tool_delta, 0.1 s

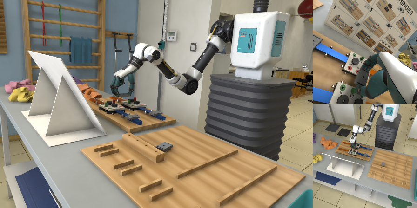R -139 219 1043, 0 100 1, -86 1 -51, 45, tips 15 16 124, 23 76 126, 6 76 125, -10 42 56, -22 42 51. Base. Camera 315, 2 24 97, 100 -7 0

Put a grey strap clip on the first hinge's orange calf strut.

R449526500500500494485t502515498i499492499m500492498r500500500l500500500 B500500500
